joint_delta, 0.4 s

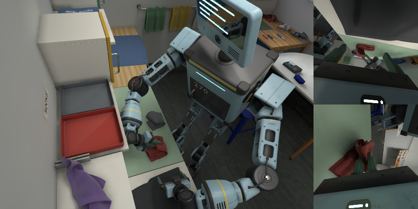R joints 79 17 -77 62 113 -96 -30, 406 -50 51, -72 40 -57, -57 11 81, 12. L joints 87 34 -83 68 123 -76 -97, 502 134 79, -36 -66 -67, 88 -48 0, 110. Torso joints 443. Base. Camera 854 272 1012, -51 -42 -75, -72 69 10

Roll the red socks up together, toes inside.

R511401491290519396412495 L500500500501500500501500 B500500500
